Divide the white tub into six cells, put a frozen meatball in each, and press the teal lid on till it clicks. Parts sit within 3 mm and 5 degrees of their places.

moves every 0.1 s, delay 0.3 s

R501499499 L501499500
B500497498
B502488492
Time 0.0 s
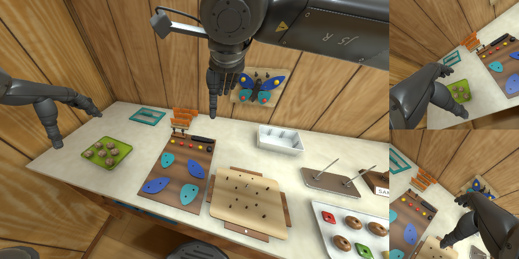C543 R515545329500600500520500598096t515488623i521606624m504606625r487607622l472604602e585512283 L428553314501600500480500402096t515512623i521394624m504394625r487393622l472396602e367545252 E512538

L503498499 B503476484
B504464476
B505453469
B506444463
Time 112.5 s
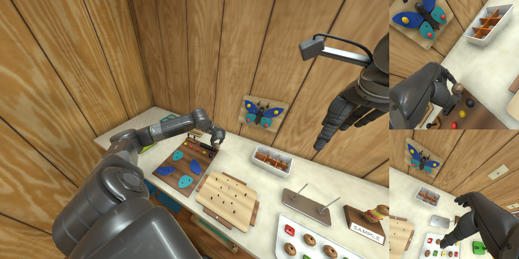C538 R577548310500600500573500568096t515488623i521606624m504606625r487607622l472604602e605516230 L536622375500600500415500448015t515474624i516433625m506456563r490458556l478458551e441590343 E547538

L556499486501513499500
L557499486501514500500
L556499486500514500500
L555498486500513500500
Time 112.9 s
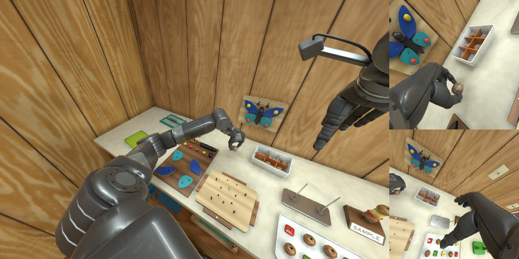C538 R577548310500600500573500568096t515488623i521606624m504606625r487607622l472604602e604516230 L559623370500600500406500465015t517474624i516433625m506455562r490457556l478458551e463595345 E547538

L548498488500511499500
L537498490501509499500
L521499494501506499500
L509499497
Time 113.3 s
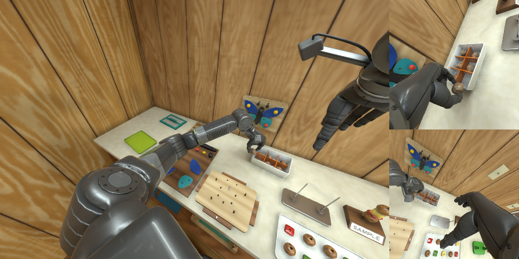C538 R576548310500600500573500568096t515488623i521606624m504606625r487607622l472604602e604516230 L581623365500600500402500482015t517474624i516433625m506455562r490457556l478458551e484594343 E547538

hold
hold
hold
hold
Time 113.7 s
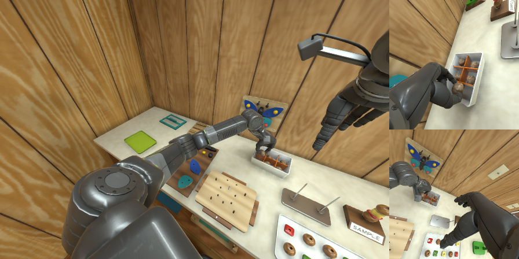C538 R576548310500600500573500568096t515488623i521606624m504606625r487607622l472604602e604516230 L586623364500600500401501488015t517474624i516433625m506455562r490457556l478458551e489593342 E547538

hold
L499498498
hold
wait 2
L500509499499500501500t500489497
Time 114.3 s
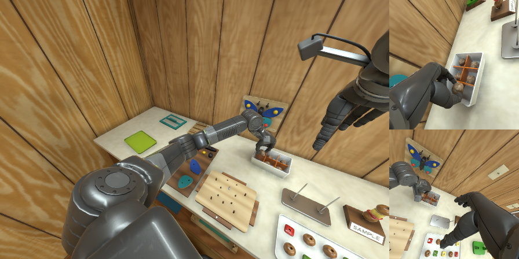C538 R576548310500600500573500568096t515488623i521606624m504606625r487607622l472604602e604516230 L586623364501600500401501488015t517474624i516433625m506455562r490457556l478458551e489593342 E547538

L501520498499499501500
L501527498
L500524498t500492498i501508498
L499514499t500497500i500503500
Lt500501500i500499500
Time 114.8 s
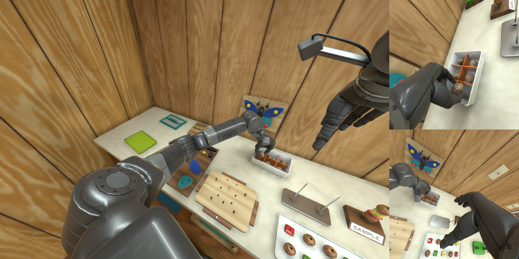C538 R576548310500600500573500568096t515488623i521606624m504606625r487607622l472604602e604516230 L586628364500600499401500487015t516474624i516433625m506455562r490457556l478458551e489595341 E547538

Lt500501500i500499500
Lt500501500i500498500
hold
hold
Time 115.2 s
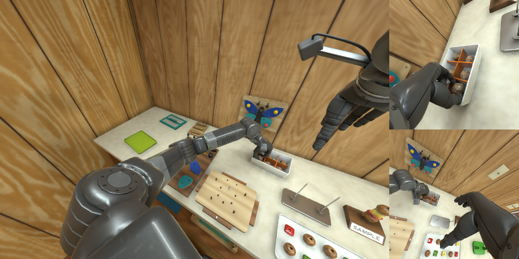C538 R576548310500600500573500568096t515488623i521606624m504606625r487607622l472604602e604516230 L586633364500600499401500487017t516476625i515432625m506455562r490457556l478458551e489597340 E547538

L500487498t500503500i500496500
L500476498i500495500
L500470499t500504500i500497500m500501502r500501501l500501501
L500474499m500501506r500503503l500501504
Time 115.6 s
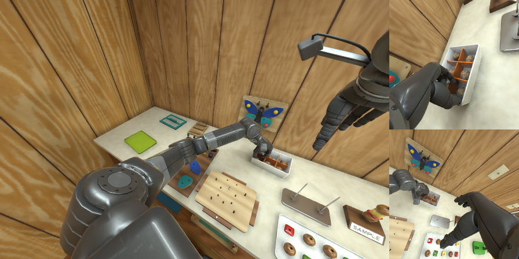C538 R576548310500600500573500568096t515488623i521606624m504606625r487607622l472604602e604516230 L586633364500600499401500487019t516476625i515431625m506455562r490457556l478458551e489597340 E547538

L500482499t499502500r500502506l500501503
L500492498m500500506r500501504l501501505
Lt499500500i500499500m500500506r500500503l501501504
Lr500500502l501501504
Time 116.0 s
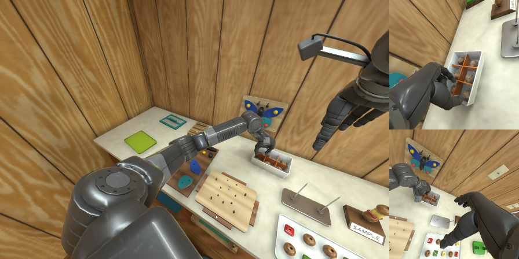C538 R576548310500600500573500568096t515488623i521606624m504606625r487607622l472604602e604516230 L586623364500600500401500487024t516480625i515427625m506456566r490459558l478459553e490593342 E547538

Lm500501504r500500502
Lr500500502 B500503502
Lm500500501r500500502l500500501 B501510506
L499499500r500500502 B502521512
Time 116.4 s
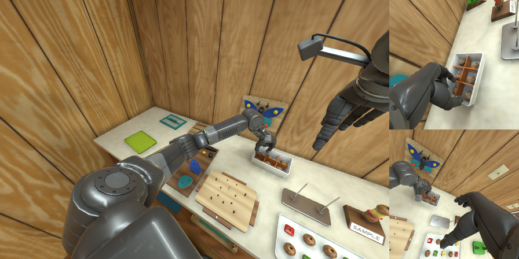C538 R576548310500600500573500568096t515488623i521606624m504606625r487607622l472604602e604516230 L586622364500600499401500487025t515481625i515426625m506456573r490460562l479461558e490593342 E547538

Lr500500502 B504532518
B504543524
B505551529
B505556532
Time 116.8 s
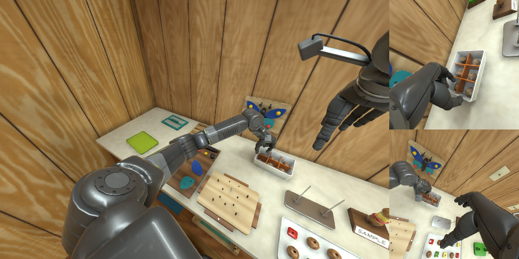C538 R576548310499600500573500568096t515488623i521606624m504606625r487607622l472604602e601516234 L586622364499600500401499487024t515480625i515426625m506456574r490460565l479461559e486593346 E547538

B505559534
B505560535
B505560534
B505556532
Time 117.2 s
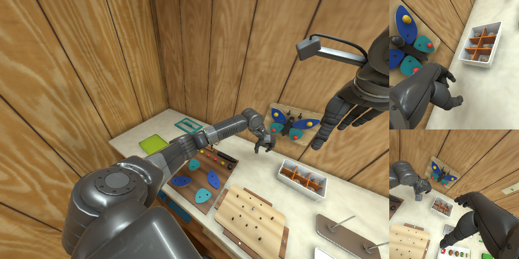C538 R576548310500600500573500568096t515488623i521606624m504606625r487607622l472604602e602516233 L586622364500600499401500487024t515480625i515426625m506456574r490460566l479461559e486593344 E547538

B505551529
B505543525
B504533519
B502522513
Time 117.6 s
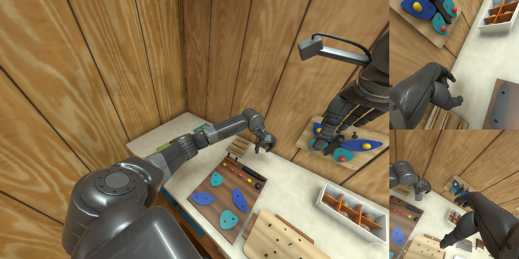C538 R576548310500600500573500568096t515488623i521606624m504606625r487607622l472604602e603516232 L586622364500600499401500487024t515480625i515426625m506456574r490460566l479461559e487593344 E547538

B501511507
hold
hold
hold
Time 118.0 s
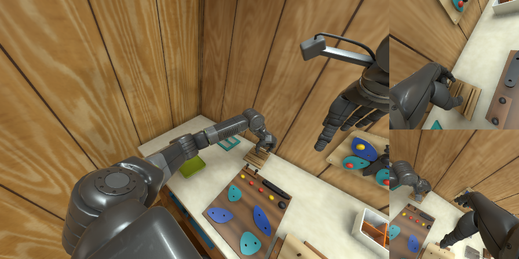C538 R577548309500600499573500568096t515488623i521606624m504606625r487607622l472604602e605516228 L587622363500600499401500487024t515480625i515426625m506456574r490460566l479461559e491593341 E547538

hold
hold
hold
hold
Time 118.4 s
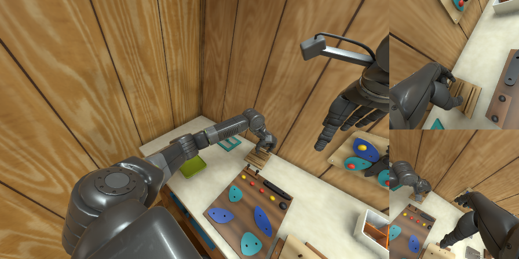C538 R577548310500600500573500568096t515488623i521606624m504606625r487607622l472604602e604516231 L586622364500600500401500487024t515480625i515426625m506456574r490460566l479461559e489593343 E547538

hold
hold
Lt500502500i500498501m500500502
Lt500510502i501489502m499498516
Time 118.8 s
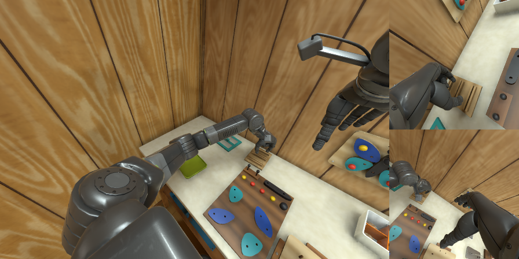C538 R576548310500600500573500568096t515488623i521606624m504606625r487607622l472604602e604516230 L586622364500600499401500487024t515480625i515426625m506456574r490460566l479461559e490593342 E547538

Lt500521501i502479501m498486536
Lt500527499i506474499m498455547
Lt500522497i506480497m499441534
Li506489497m502456514
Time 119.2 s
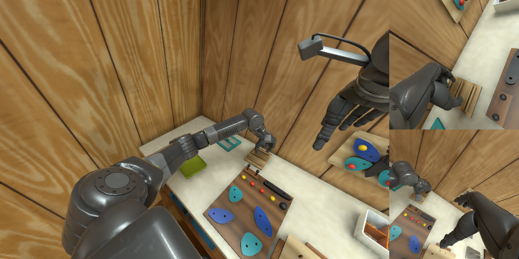C538 R576548310500600500573500568096t515488623i521606624m504606625r487607622l472604602e604516230 L586622364500600499401500487034t515486626i516419627m506457584r490460566l479461559e490593342 E547538

Li503496499m502475501
hold
Lt500499500i500502501m501502500
L494499506500498500500t500494501i500511501m500511500
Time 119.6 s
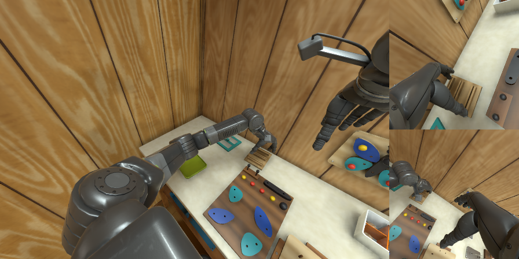C538 R576548310500600500573500568096t515488623i521606624m504606625r487607622l472604602e604516230 L586622364500600499401500487096t515511623i523395624m505400625r490460566l479461559e490593342 E547538

L485499517500494500500t500488501i500511501m500512500
L474500530500490500500t500485501i500512500m500512500
L467500538500487500500t500487500i500511500m500512500
L463500543501486500500t500488500i500511500m500512500
